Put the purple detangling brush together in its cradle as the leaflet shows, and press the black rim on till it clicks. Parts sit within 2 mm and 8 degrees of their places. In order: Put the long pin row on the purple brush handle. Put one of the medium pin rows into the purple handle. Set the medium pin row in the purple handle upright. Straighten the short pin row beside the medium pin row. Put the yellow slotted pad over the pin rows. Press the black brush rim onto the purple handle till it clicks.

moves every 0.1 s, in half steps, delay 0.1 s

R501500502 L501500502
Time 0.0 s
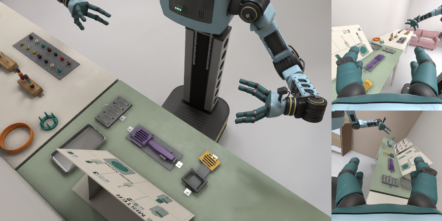C556 R422692492574515434445457429112t519434631i519566631m481566631r481434631e422648583 L555696394402507520520495598112t519566631i519434631m481434631r481566631e614720454

B502495495
B508483483
R497500503 B515469469
B519460459
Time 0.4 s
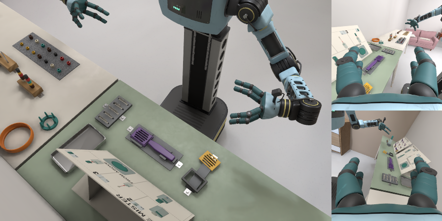C556 R418691496571516432443456430112t519434631i519566631m481566631r481434631e420648586 L548697393403506524523495597112t519566631i519434631m481434631r481566631e609720453

B520458457
B517464464
B511477477
R519492500
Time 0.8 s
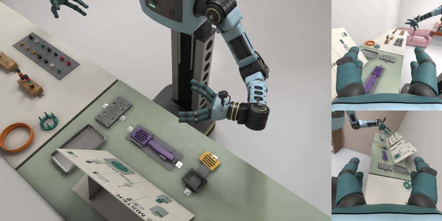C556 R392693512563514424435457438112t519434631i519566631m481566631r481434631e409648600 L509696395407508535534495594112t519566631i519434631m481434631r481566631e581720446

hold
hold
hold
hold
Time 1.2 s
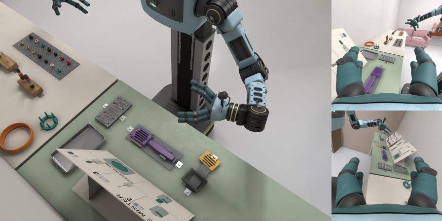C556 R396691513563516424435457438112t519434631i519566631m481566631r481434631e409648602 L512697395407507535535495594112t519566631i519434631m481434631r481566631e578720445

L493496504
hold
hold
hold
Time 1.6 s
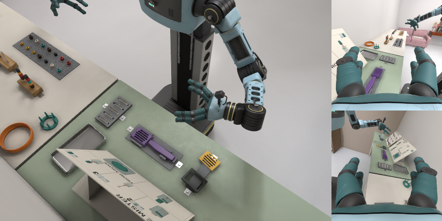C556 R394692513563515424434457438112t519434631i519566631m481566631r481434631e408648602 L510696395407507535535495594112t519566631i519434631m481434631r481566631e577720445

hold
hold
hold
hold
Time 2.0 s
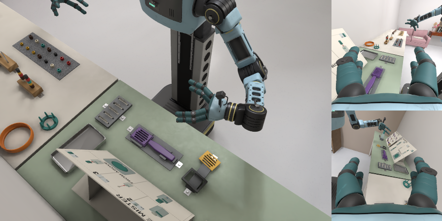C556 R394692513563515424435457438112t519434631i519566631m481566631r481434631e408648602 L510696395407507535535495594112t519566631i519434631m481434631r481566631e578720445

L503498501t500490500i500510500m500510500r500490500
L503496501t500488500i500512500m500512500r500488500
Lt500489500i500512500m500512500r500488500
Lt500489500i500511500m500511500r500489500
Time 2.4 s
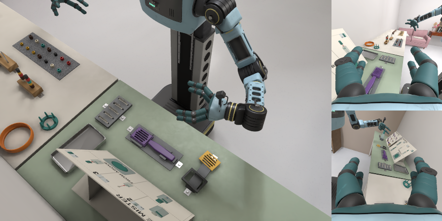C556 R394692513563515424435457438112t519434631i519566631m481566631r481434631e408648602 L510696395407507535535495594098t519556631i519443631m481443631r481557631e578720445

Lt500489500i500511500m500511500r500489500
Lt500489500i500511500m500511500r500489500
Lt500490500i500511500m500511500r500489500
Lt500497500i500505500m500505500r500495500
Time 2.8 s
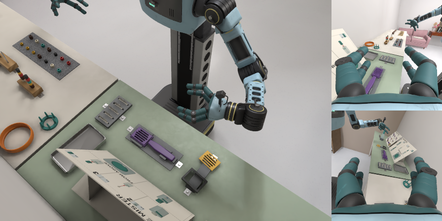C556 R394692513563515424435457438112t519434631i519566631m481566631r481434631e408648602 L510696395407507535535495594073t519544631i519454631m481454631r481545631e578720445

Lt500484498i500525497m500525497r500475497
Lt500496500i500506500m500506500r500494500
L503498503t500480496i500528494m500528494r500472494
Lt500506500i500492500m500492500r500508500
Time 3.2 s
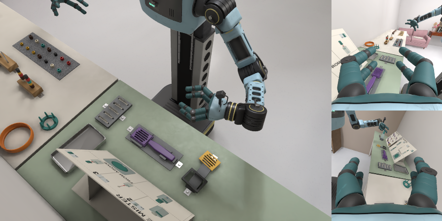C556 R394692513563515424435457438112t519434631i519566631m481566631r481434631e408648602 L510696395407507535535495594048t519533631i519470631m481470631r481530631e578720445

hold
hold
hold
hold
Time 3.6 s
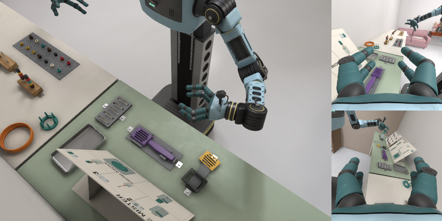C556 R394692513563515424435457438112t519434631i519566631m481566631r481434631e408648602 L511696395407507535535495594058t519538631i519464631m481464631r481536631e578720445

hold
L501498502
L496496501504500501500
L485492499513498502500
L473486496524496502500
L460480495535494503500
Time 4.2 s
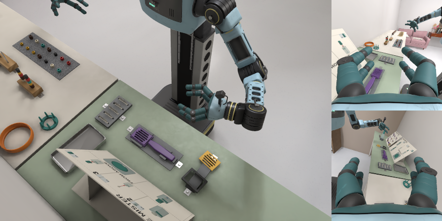C556 R394692513563515424435457438112t519434631i519566631m481566631r481434631e408648602 L510695395407506535535492593061t519539631i519462631m481462631r481538631e577720445

L447474493547492503500
L436468492561492505500
L427462491573494505500e483506493
L418456488587496506500e480506492
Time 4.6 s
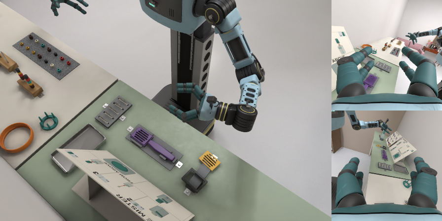C556 R394692513563515424435457438112t519434631i519566631m481566631r481434631e408648602 L503692394406498533532474591061t519539631i519462631m481462631r481538631e575721444

L409452488600500508500e478506491
L403450489613504508500
L397450489625510508500
L392454488636516509500
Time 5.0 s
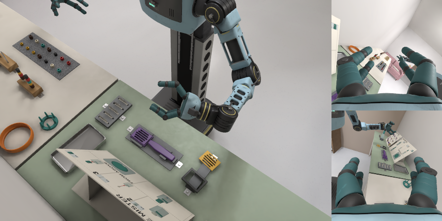C556 R394692513563515424435457438112t519434631i519566631m481566631r481434631e408648602 L486683391406476524534428561061t519539631i519462631m481462631r481538631e571721442

L389460489649522509500
L387470492658528510500
L385482497666534511500
L382498502673540513500
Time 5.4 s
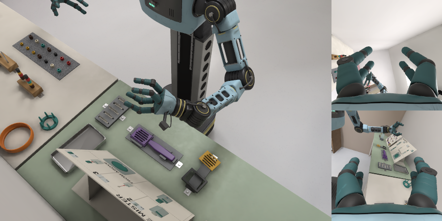C556 R394692513563515424435457438112t519434631i519566631m481566631r481434631e408648602 L467675388410457507541410484061t519539631i519462631m481462631r481538631e564723439

L381518511680542513500e458502487
L382538519684542514500e456502488
L386556526687540515500
L398570530687534517500e454500488
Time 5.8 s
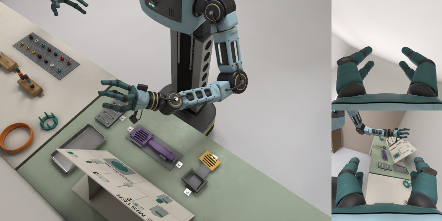C556 R394692513563515424435457438112t519434631i519566631m481566631r481434631e408648602 L446677388413455481532475409061t519539631i519462631m481462631r481538631e557723437

L414580527687524521500e454498490
L432580523684510526500e451498493
L448580522679498530500e448500496
L461580528672486534500e447500499
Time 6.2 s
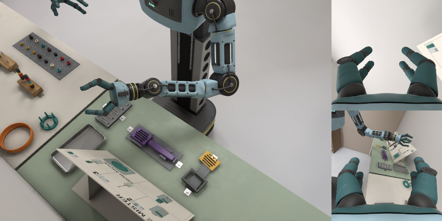C556 R394692513563515423435457438112t519434631i519566631m481566631r481434631e408648602 L431688391412474460515565425061t519539631i519462631m481462631r481538631e548724436

L471584539663478533500e448500501
L481582549654468532500e446498502
L489580561643462530500e446498503
L498574568632454527500e449496505
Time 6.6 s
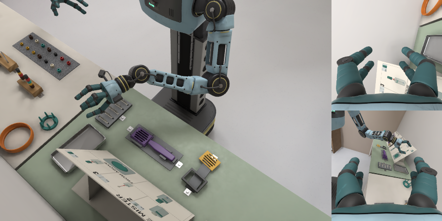C556 R394692513563515423435457438112t519434631i519566631m481566631r481434631e408648602 L424704396419511442495596526061t519539631i519462631m481462631r481538631e540724437

L506568574620450523500e449496505
L515562575607446517500e453494505
L521554575593446513500e455494505
L526546571581446508500e460494505
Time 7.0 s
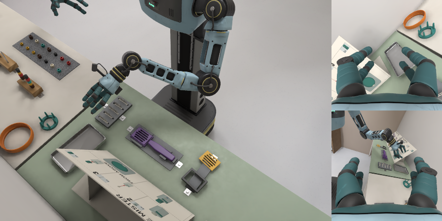C556 R394692513563515424435457438112t519434631i519566631m481566631r481434631e408648602 L424717408432543441467553578061t519539631i519462631m481462631r481538631e532724437

L529538566568448507500e462494507
L531530559556450504500e466494505
L529524554545456502500e470492506
L527518543536462500500e474494505
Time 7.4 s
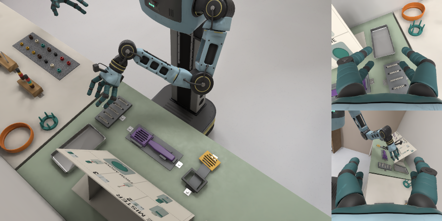C556 R394692513563515424435457438112t519434631i519566631m481566631r481434631e408648602 L428725419444563445443519580061t519539631i519462631m481462631r481538631e526723438

L523512537527468499500e479494505
L520508527521474499500e482496504
L515504518515482499500e486496503
L510502509
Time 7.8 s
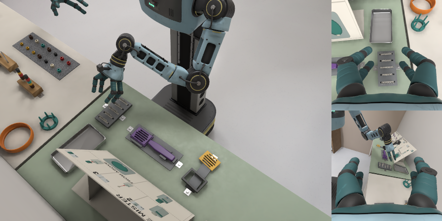C556 R394692513563515424435457438112t519434631i519566631m481566631r481434631e408648602 L432728427456573448426503567061t519539631i519462631m481462631r481538631e522723439

hold
hold
hold
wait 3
L504498499
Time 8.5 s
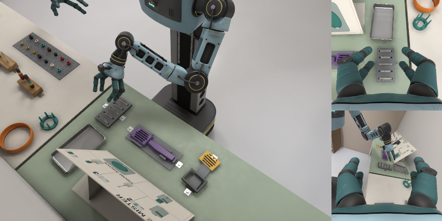C556 R394692513563515424435457438112t519434631i519566631m481566631r481434631e408648602 L433728428459576449422500563061t519539631i519462631m481462631r481538631e521722439

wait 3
L504518499
L505540496
L505558496
L505564496
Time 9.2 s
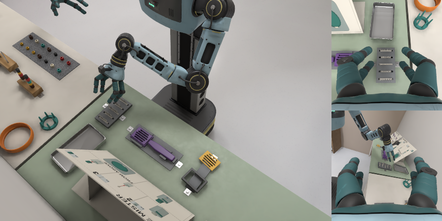C556 R394692513563515424435457438112t519434631i519566631m481566631r481434631e408648602 L433730428459576449422500563061t519539631i519462631m481462631r481538631e523723440

L505562496500498500500e523512507
L505556496e518510504
L503544497e514506504
L504534499
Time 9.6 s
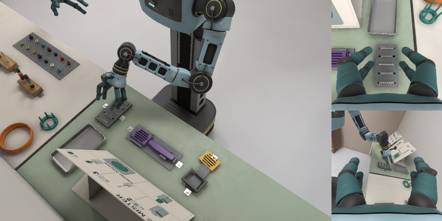C556 R394692513563515424435457438112t519434631i519566631m481566631r481434631e408648602 L434742427460576449422500562061t519539631i519462631m481462631r481538631e527726441

L504520499
L504510501
hold
hold
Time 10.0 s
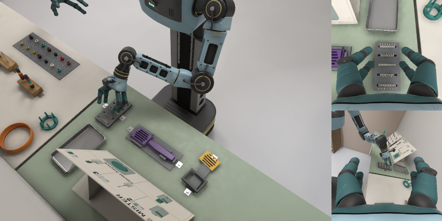C556 R394692513563515423435457438112t519434631i519566631m481566631r481434631e408648602 L434746427460576449422500562061t519539631i519462631m481462631r481538631e528726442

hold
L503508501
L501518502
L501526502
L501526502t500495500i500505500m500505500r500495500
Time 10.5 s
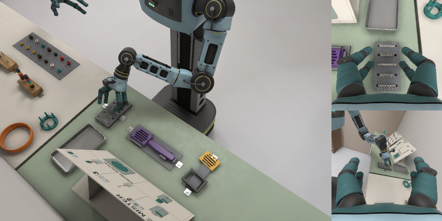C556 R394692513563515424435457438112t519434631i519566631m481566631r481434631e408648602 L434748427460576449422500562061t519539631i519462631m481462631r481538631e529727442

L503522501
L504516501t500495500m500505500
Lt500499500i500502500m500502500r500498500
Lt500499500i500502500m500502500r500498500
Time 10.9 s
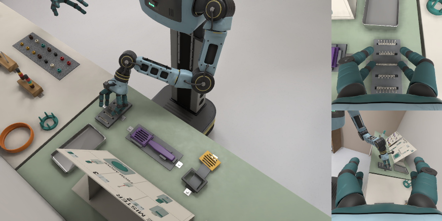C556 R394692513563515424435457438112t519434631i519566631m481566631r481434631e408648602 L434752427460576449422500562053t519534631i519466631m481466631r481534631e530728443

Lt500499500
hold
Lm500502500
Lm500501500
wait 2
L502484499
L504466499502500499500
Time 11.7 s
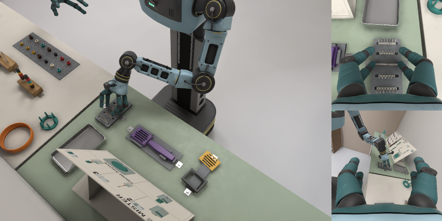C556 R394692513563515424435457438112t519434631i519566631m481566631r481434631e408648602 L434752427460576449422500562050t519533631i519467631m481467631r481533631e530728443

L513452487504500499500e494486481
L524448471508500493500
L542462443515500489500
L558480423521500482500
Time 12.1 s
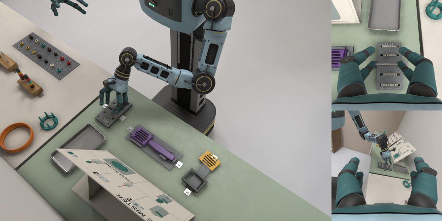C556 R394692513563515424435457438112t519434631i519566631m481566631r481434631e408648602 L436745424461578451422500562050t519533631i519467631m481467631r481533631e529726441

L568496409525500481500
L572504406526500478500e534476463
L572506408526500478500m500501501r500498501e530472463
L569508411526500478500e522470465
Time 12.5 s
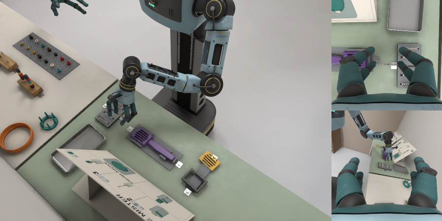C556 R394692513563515423435457438112t519434631i519566631m481566631r481434631e408648602 L447745410471588464422500562050t519533631i519467631m481467631r481533631e535723435

L563508417526500478500
L556508428525498479500
L547508440520498483500
L543510452514498487500
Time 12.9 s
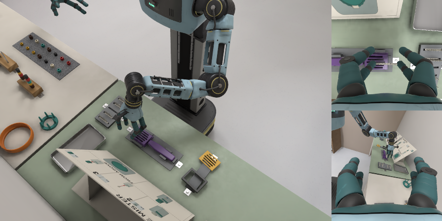C556 R394692513563515423434457438112t519434631i519566631m481566631r481434631e408648602 L457746398481595476422500563050t519533631i519467631m481467632r481533632e537718430

L534514469508500493500m500502499r500499499
L525516487
L516514497
hold
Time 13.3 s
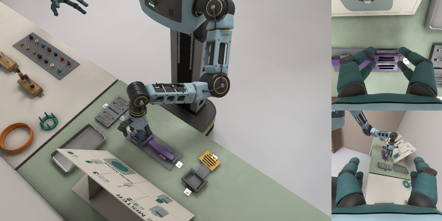C556 R394692513563515423435457438112t519434631i519566631m481566631r481434631e408648602 L463749392486598483422500562050t519533631i519467631m481467631r481533631e539716428

hold
hold
L501502504504500505500
L502506506508500510500
L503508503508500510500
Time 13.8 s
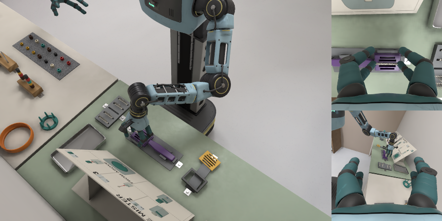C556 R394692513563515424435457438112t519434631i519566631m481566631r481434631e408648602 L463750392486598483422499562050t519533631i519467631m481467631r481533631e540717429

L503508503
L504506501498500507500
L504502501493498511500
L510498503482498517500
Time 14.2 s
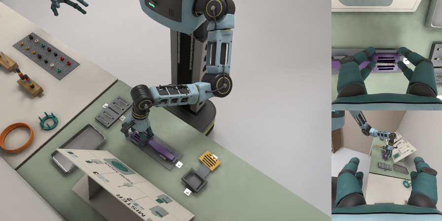C556 R394692513563515424435457438112t519434631i519566631m481566631r481434631e408648602 L463751392481597486422494562050t519533631i519467631m481467631r481533631e541718430

L512496504475498521500
L515496508474498522500
L513496508475498519500
L507498508478498510500e533504510
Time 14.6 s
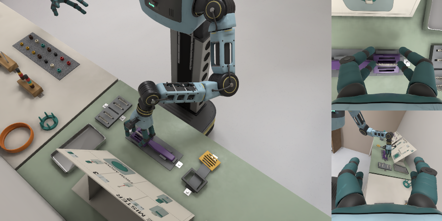C556 R394692513563515424435457438112t519434631i519566631m481566631r481434631e408648602 L464751393471592474422493562050t519533631i519467631m481467631r481533631e549721433

L503500508480500503500
L500502506483500499500
L503502508484500501500
L504502507485500505500r500498499
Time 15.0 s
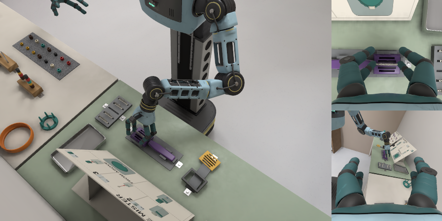C556 R394692513563515424435457438112t519434631i519566631m481566631r481434631e408648602 L465751393468587463422498562050t519533631i519467631m481467631r481533631e554721434

L507504508486500509500t500504500i500496500m500496499r500502499
Lm500495500r500503500
Lr500504500
hold
